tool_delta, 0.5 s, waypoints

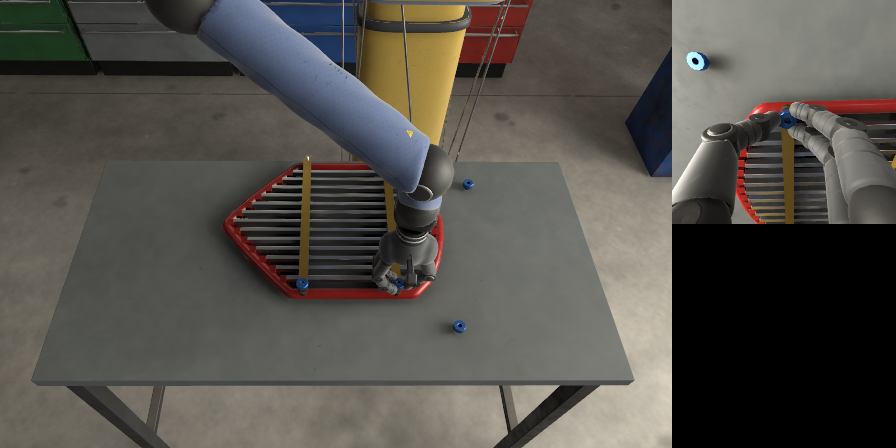R 148 962 547, 0 100 0, -100 0 9, 9, tips 0 -15 176, 15 16 177, -15 17 178. Base. Camera 1881, 1 81 59, 100 -1 0

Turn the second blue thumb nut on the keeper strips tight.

R502503500500500616491t500527486i500478490m500478491 B500500500
